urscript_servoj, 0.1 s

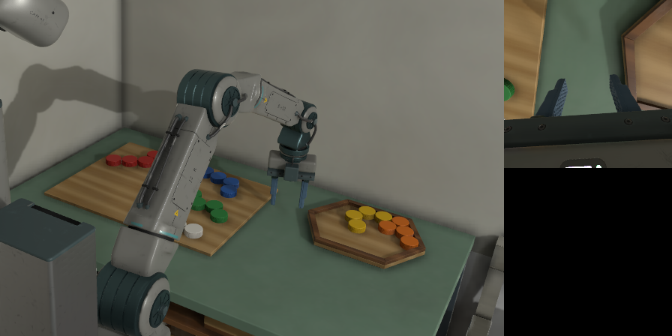R joints -5 37 -13 82 9 62 -33, 643 -33 69, 0 0 -100, 39 -92 0, 57. Torso joints 394. Base. Camera -707 -567 901, 80 38 -46, 46 -88 8
servoj([-0.0913, 0.6523, -0.2325, 1.4262, 0.1628, 1.0796, -0.5694])
rq_move(123)
set_torso([0.394])
set_base([0.000, 0.000, 0.0000])

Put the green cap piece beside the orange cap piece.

servoj([-0.1979, 0.5819, -0.2406, 1.5541, 0.1481, 1.0270, -0.4356])
set_base([0.000, 0.000, -0.0004])
